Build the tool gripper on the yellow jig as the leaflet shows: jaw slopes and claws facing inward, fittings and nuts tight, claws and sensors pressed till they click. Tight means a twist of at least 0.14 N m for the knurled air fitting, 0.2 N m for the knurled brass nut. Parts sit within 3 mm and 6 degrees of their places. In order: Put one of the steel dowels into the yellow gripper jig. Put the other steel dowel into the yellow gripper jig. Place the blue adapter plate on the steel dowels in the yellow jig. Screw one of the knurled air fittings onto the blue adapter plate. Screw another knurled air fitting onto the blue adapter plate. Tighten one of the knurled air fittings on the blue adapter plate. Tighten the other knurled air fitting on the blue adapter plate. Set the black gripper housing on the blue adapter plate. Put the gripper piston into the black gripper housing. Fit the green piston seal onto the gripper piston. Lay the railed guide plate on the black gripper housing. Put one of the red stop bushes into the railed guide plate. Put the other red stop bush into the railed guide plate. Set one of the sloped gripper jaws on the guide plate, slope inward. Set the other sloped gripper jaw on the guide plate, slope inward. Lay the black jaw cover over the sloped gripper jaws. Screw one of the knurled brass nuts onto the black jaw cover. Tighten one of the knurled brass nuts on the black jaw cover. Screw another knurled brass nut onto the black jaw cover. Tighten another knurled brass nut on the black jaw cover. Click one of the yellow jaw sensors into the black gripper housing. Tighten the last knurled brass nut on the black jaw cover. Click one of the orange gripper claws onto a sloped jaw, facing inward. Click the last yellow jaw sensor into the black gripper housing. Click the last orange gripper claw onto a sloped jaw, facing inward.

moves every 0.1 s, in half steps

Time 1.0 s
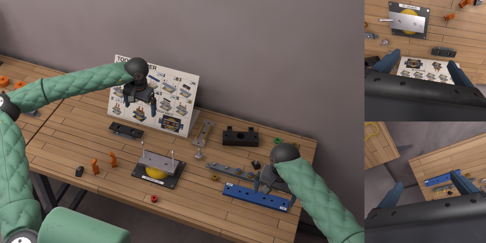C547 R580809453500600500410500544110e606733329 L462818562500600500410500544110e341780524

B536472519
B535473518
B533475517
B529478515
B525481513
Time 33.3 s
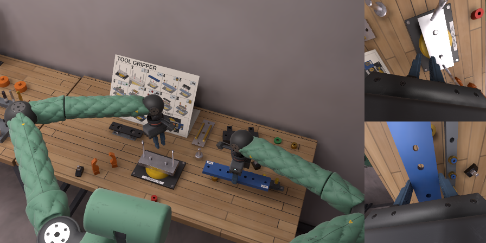C547 R555860511500600500533500594058e645792421 L479862553510599487422500437020e351796531

R419422529e457462575 L467492575509466507500
R415426528e453462576 L467492573509464507500
R413430529e447466578 L465492574507464508500
R411436530e443472580 L465492574508466510500
R409442530501502502500e439476579 L466492572508466510500
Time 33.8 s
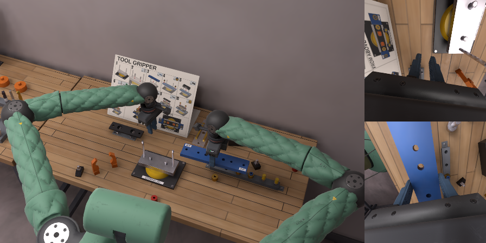C547 R533843520501600500534499594058e633782439 L469861573505600496446499416020e349794529

R405448532e433472579 L468492571507466508500
R403456532e427478581 L472492563505468509500
R401464533e425484580 L477492549505476507500
R401474533e420492580 L487494530504486505500
R399482534e417494576
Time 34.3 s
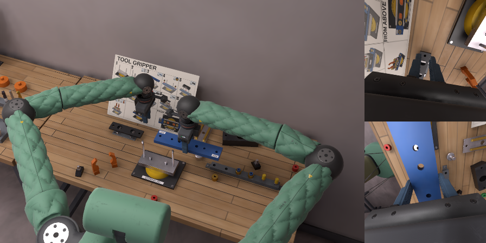C547 R506835530500600500535500594058e614774459 L463861587500600500466500406020e350792530

R399488534500502500500e414500575 L502494499501498502500
R398492534e411502572
R399500534e412506568
R403512532e412514563
R430526523503502501500e435526549
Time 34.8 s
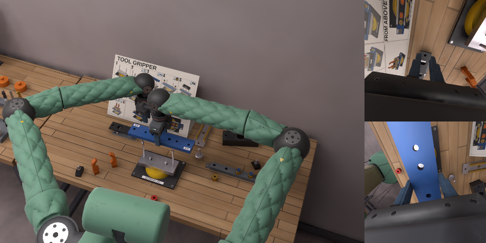C547 R479837539500600500536500593058e592773476 L463860587500600500466499406020e351792530

R465544510e465536532
R498538501e490530514
hold
L501496496
R501492496
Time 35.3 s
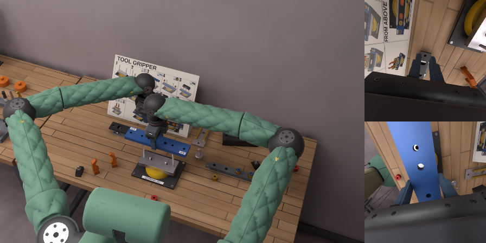C547 R477844540500600501536499593058e588777479 L463860587499600500466499406020e351792530

hold
hold
hold
R506494498 L505496496
hold
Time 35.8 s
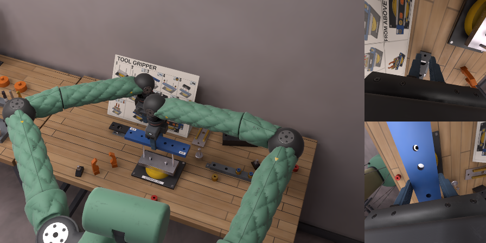C547 R477844540500600501536499593058e588777479 L464860587500600500466499406020e351792530

hold
R501492497
hold
R501494497
R501502496
R500512494497500499500
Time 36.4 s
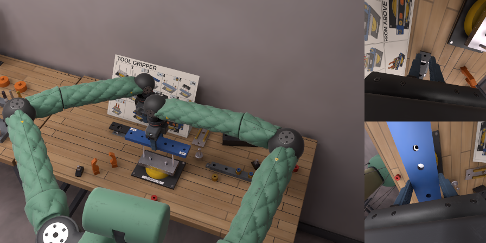C547 R478846540500600501536499593058e588777479 L464860587500600500466499406020e351792530

R500512494
R501510496
R501520497
R501536497
R501552496
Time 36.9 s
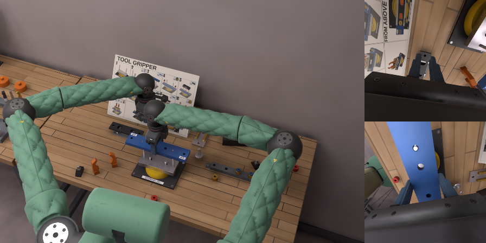C547 R477854540501600500536500593058e588781480 L464860587500600500466499406020e351792530

R501562497
R501562497
R501558496
R502544495
R501526496
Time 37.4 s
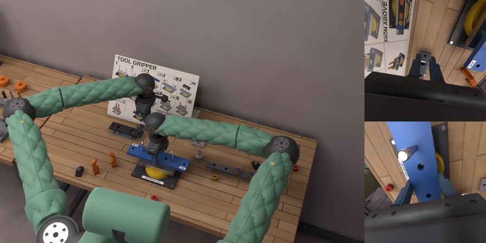C547 R478870540501600499536500593058e588791482 L464860587500600500466499406020e351792530

R501516497
R501514497
R501512497e490518508
R501508497e490514508
R501502497e495508504
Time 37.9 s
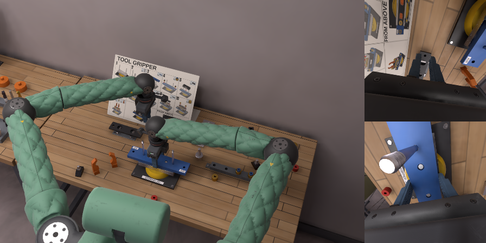C547 R478875540501600500536500593058e587793483 L464860587500600500466499406020e351791530

hold
hold
hold
R501498497500500500510
R501498497500500500508
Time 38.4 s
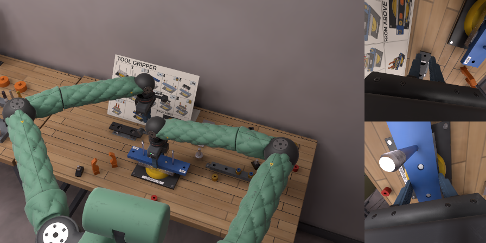C547 R478875540500600500536500593059e588793483 L464860587500600500466499406020e351792530

hold
hold
R499494498 L505496496502498499500
R499470498 L521496486502492499500
R501446491500498500500 L540498475500482500523
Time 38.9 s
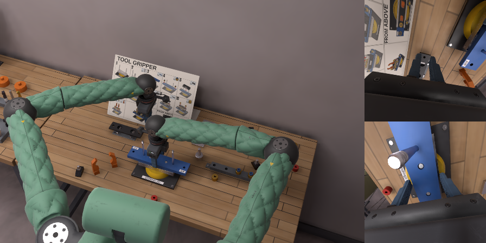C547 R477871540500600500536500593066e588792483 L466861585500600500470500405020e352792530

R504438464500488500500 L563498463500472500500
R506448434500476500500 L576498456500466500500
R505466413500466500500 L583500453500464500500
R509482407500464500500 L581500454500464500500e571498526
R523492409500462500500 L582502451500462500500e575494524
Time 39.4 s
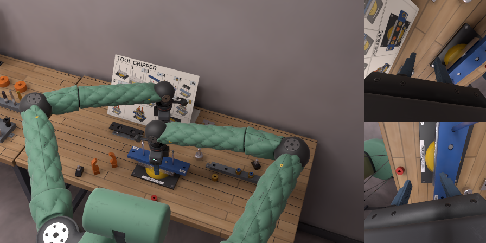C547 R479862521500600500512499599066e594786478 L486861575500600500501500400043e365790536

R536492417500460500500 L584500451500462500500
R550492425498460501500e556504461 L585500453500464500500
R559492432498462501500e559506456 L583500453502464499500
R568492435498462501500e568508446 L582500451502462499500
R571494438500462500500e566512442 L582502451499462498500
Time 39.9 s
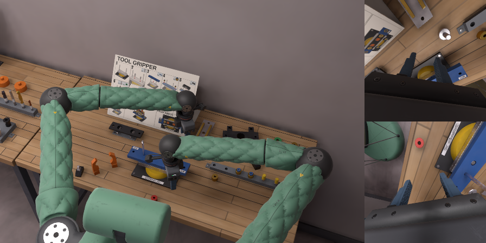C547 R494861503500600500476500597066e610785466 L508862563500600500535501406043e383788541

R565492449500468500500e561510444 L583500453499464498500
R554494462499474498500 L581500454500464500500
R532496478497484499500 L581500454500464500500
R512498492 L581502454500464500500
R499498498500500500500 L581502454500462500500
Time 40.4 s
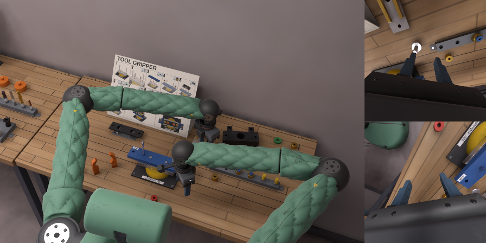C547 R504860496500600500460500592066e621786456 L530863551499600500564500423043e404787543

L579500455502464499500e589500500
L581500452502464499500e592498497
L582500451502464499500
L581500452500462500500
L581502454499462498500
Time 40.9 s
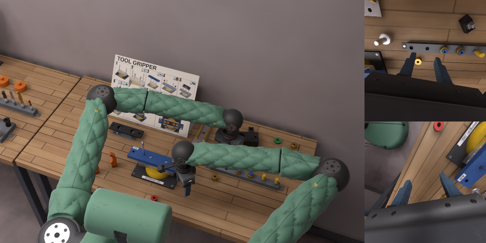C547 R504860496500600500461500592066e621786456 L552864539499600500587501450043e426785542

L576514456499466498500
L567526461500470500500
L542540474500480500500
L512544492
L496532499
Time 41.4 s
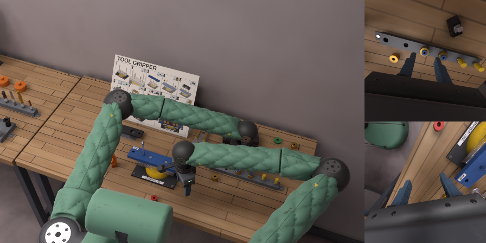C547 R504860496500600500461500592066e620786456 L564874532499600500594501466043e441790540

hold
L497496499502500499500
hold
hold
hold
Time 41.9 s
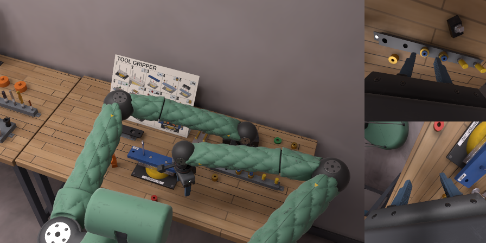C547 R504860496500600500461500592066e621786456 L564874532499600500594501466043e441791540

hold
R496498499 L496498499
R492498501 L494496500
L494496500
hold
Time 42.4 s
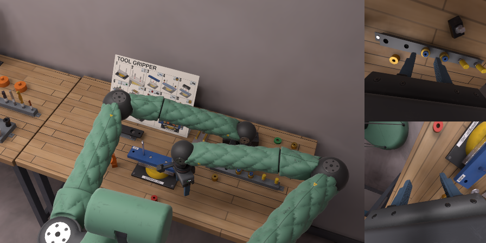C547 R503860497500600500461500592066e620786457 L564874533499600500594501466043e441791540

R497496497
hold
L497500499
L497520499499500498500e511520500
L499540498
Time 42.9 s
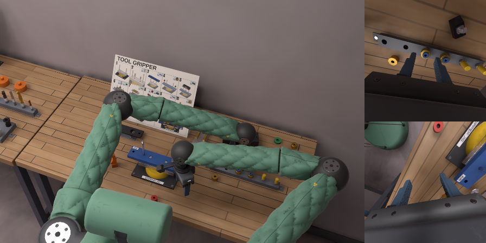C547 R503860496500600500461500592066e620786456 L564877533500600500594500466043e441791540

L499542498
L499528498
R497498499 L497514499
hold
hold
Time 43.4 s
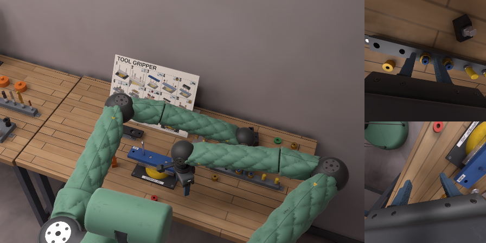C547 R503860497500600500461500592066e620786456 L564883533500600500594500466043e442795540

L497496499500500500460
L497496499500500500460
L497496499500500500460
hold
L497492499
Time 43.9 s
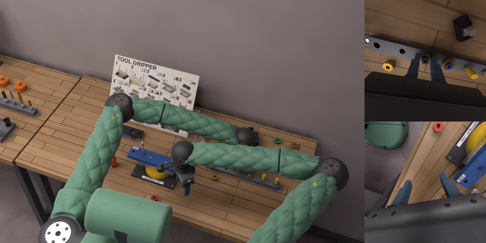C547 R503860497500600500461500592066e620786456 L564883533500600500594500466024e442795540

L497474499
L494454500
L472440506500490500500
L447440513500480500500
L425454521499470498500
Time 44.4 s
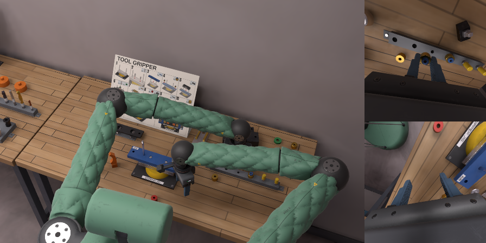C547 R503860496500600500461500592066e620786457 L557871535500600500597500475024e435789541

R501498502 L409472524500466500500
R523500511500498500500 L401482527500462500500e418490508
R552500520500494500477 L404482528500462500500e415488505
R581502531500492500500 L404482528498462501500e416492502
R599504539500490500500 L405480525498462501500
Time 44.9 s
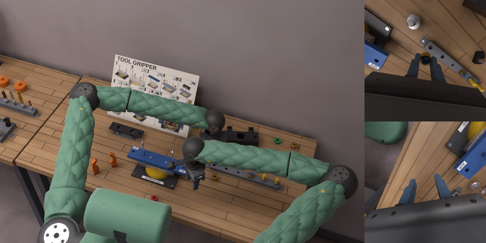C547 R516861502500600500457500590043e626787450 L532867542501600500600499510024e411783542

R606504541500490500500 L405482525500462500500
R604504541499490498500e544518444 L405482525501464502500
R605504543501488497500e537514449 L403480526501464502500
R605504543502488499500e532518453 L403482526500464500500
R604504541500490500500e528520458 L405484525500462500500
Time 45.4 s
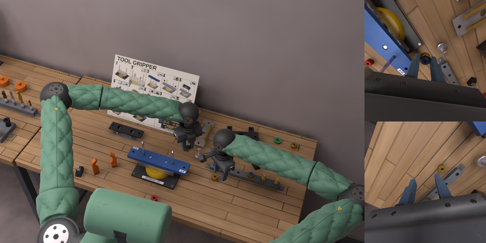C547 R544863514499600500447500585043e638791433 L506863549501600501590499543024e385780539

R605504543499490498500e523516464 L405482525498462501500
R605502543501490497500e516514473 L405480525498464501500
R604504541502490499500e516516473 L403482526501462502500
R601514540502490499500e513520478 L402482524501462502500
R592526537502490499500 L404482522500462500500
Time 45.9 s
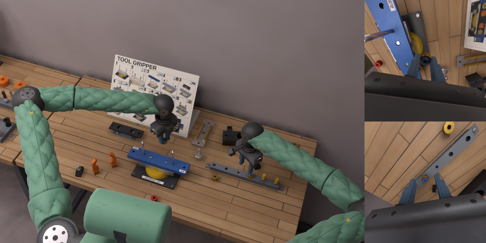C547 R571866525500600500440500580043e644794423 L481859556500600500571500571024e361779532

R557542524 L403482520500462500500
R520550508499498498500 L402480516500462500500e428504466
R500534500 L401482508500464500500e427506462
L400484493500464500500e426510459
R499498496 L415498464499470503500e433516462
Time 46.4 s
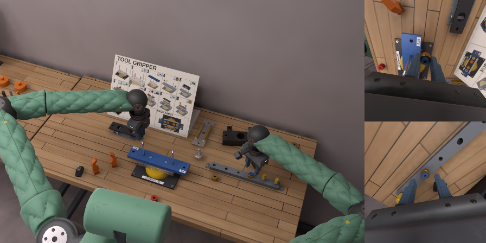C547 R577874528500600500438500579043e645799422 L456856558501600501543499590024e338781521

R499498496 L435514443499478503500e449518469
L467534456e477520489
L489544481e499518504
L501532497500500500500
L504512499
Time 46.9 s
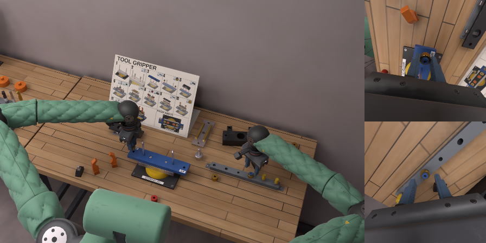C547 R577875528500600500438500579043e645799423 L449864551500600500537500593024e330785516

hold
hold
hold
hold
R503498497
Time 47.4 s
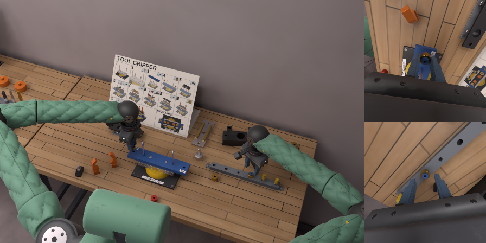C547 R576874527500600500438500579043e645799423 L449864551500600500537500593024e330785516

R505498496 L505496496
hold
hold
hold
R499520498 L499506498
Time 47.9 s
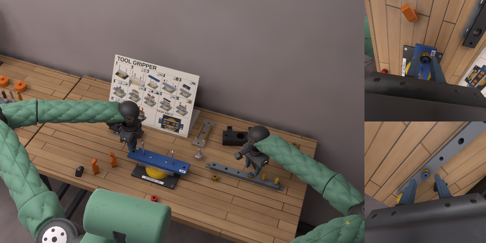C547 R577874527500600500438500579043e645799422 L450864550500600500537500593024e330785516

R499542498501500502500 L501514496
R499542498 L501514497
R502528499 L501510497
R501512497 L501508497
R499502498502500499460 L499508496500506500500
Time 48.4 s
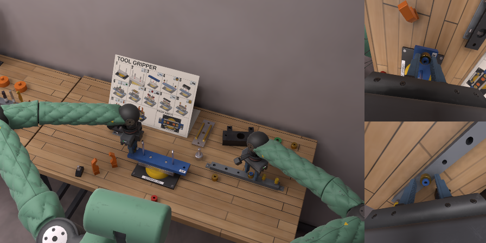C547 R577883527500600500438500579043e645803423 L450868550500600500537500593024e330787517

R499496498502500499460 L499502498500542500500
R499496498500500500460 L499498498500582500500e512504509
R501496497500500500460 L501498497500602500500
R501498497500500500475 L501498497500608500500e512502509
Re495498510 L501498497500608500500
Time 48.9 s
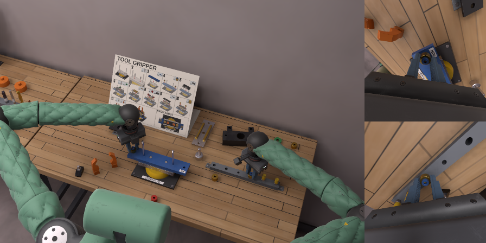C547 R577883527500600500438500579024e645803423 L450869550500600500592500539024e330788517

L499498498500608500500
L499498498500606500500
R499494498 L499498498500608500500e512504509
R501476497 L501498497500608500500
R497454497500498500500 L501498497502606499500
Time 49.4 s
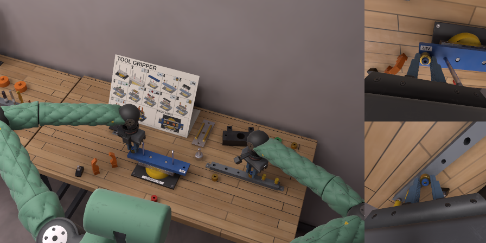C547 R577880527500600500438500579024e645802423 L450869550500600500584500446024e330788517

R476440498500490500500 L501498497502606499500e509506507
R451436500500480500500 L499498498500606500500
R430450500500470500500 L499498498500606500500e512502509
R417466500500464500500 L499498498500608500500
R411472500500462500500 L499498498501608502500
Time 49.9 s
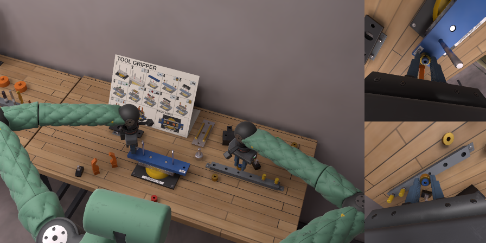C547 R561868528500600500422500562024e642796429 L450869550500600500502500400024e330789517

R409474501500462500500e465490561 L499498498500608500500e506504506
R411476500500462500500e462488560 L499498498500606500500
R413476499500464500500e461490558 L499498498502606499500
R413476499501464502500e458496560 L501498497503606501500
R411474500501462502500e456496560 L501498497501608502500
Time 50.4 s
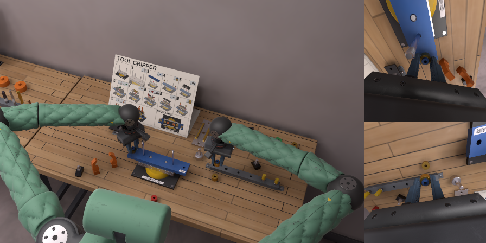C547 R537862528500600500405500532024e632792443 L450869550500600500418500443024e330790517

R413474499500462500500e455496559 L501498497500606500500
R412476497500462500500e451496560 L501498497500608500500
R412476497500464500500e449496559 L501498497500606500500
R413476499501464502500e448496557 L501498497500606500500
R415488499501462502500 L501498497500608500500
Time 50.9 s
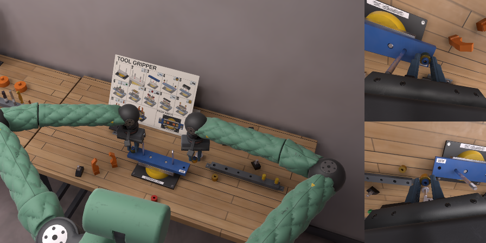C547 R513857529500600500400500498024e620789458 L450869550500600500407500536024e330791517

R425502499500466500500 L501498497500606500500e509504507
R453526498500480500500 L501498497500606500500
R482542498 L501498497500600500500
R501532497 L501498497502564499500
L501498497502524499500
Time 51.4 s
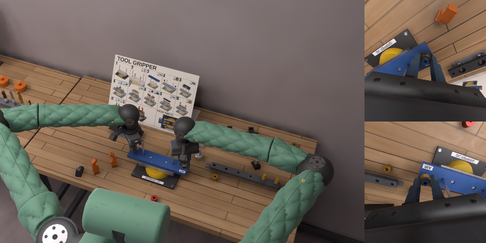C547 R505864529500600500401500485024e613793465 L450869550500600500458500591024e330792517

R501496497
hold
hold
hold
R501508497500498500500 L501498497501500502510
R501516497 L501498497501500502509e512496509
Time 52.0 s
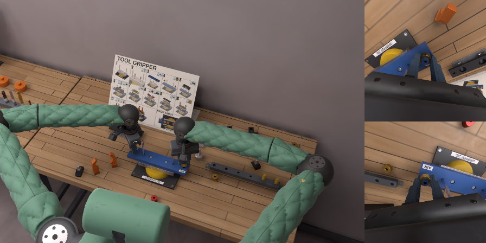C547 R505864529500600500401500485024e613793465 L450869550500600500459500591024e330792517

R501516497 Le509498507
R501510497502500499500 L501498497500498500500
R501508496
R501508496500508500500 L501496497500492500500
R501504497500544500500 L501496497500454500500
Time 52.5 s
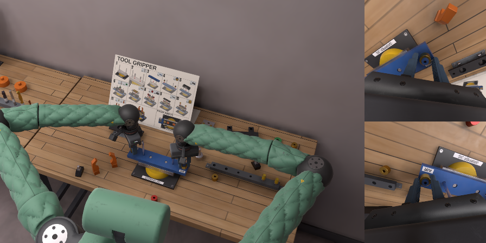C547 R505868529500600500401500486024e613795465 L450869550500600500457500590033e330792517

R501502497500582500500e494500506 L501496497500412500500e508498506
R501502497500602500500 L501496497500392500500
R501502497500608500500 L501496497500388500500e508496506
R501502497500606500500 L501498497500388500500
R501502497500608500500e492500507 L501496497500386500500
